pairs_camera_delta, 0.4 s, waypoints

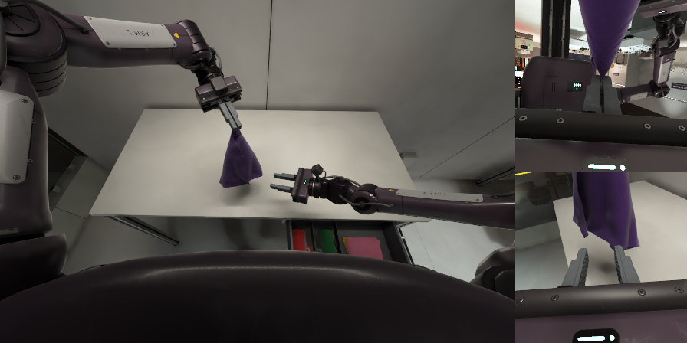R 64 35 634, -90 -12 43, 34 -80 49, 34. L -57 -121 460, 47 88 -10, 86 -43 27, 2. Base. Head 0 58. Camera 1642, 0 -53 -85

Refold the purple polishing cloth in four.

R: position x=-63 y=+25 z=-9 rotation rx=+2.6 ry=+6.2 rz=+19.1 | L: position x=-1 y=+0 z=+0 rotation rx=+0.0 ry=+0.0 rz=-0.1 grip=+1 | base forward=+0 left=+0 turn_left=+0.0 | head pan=+0.0 tilt=-0.1
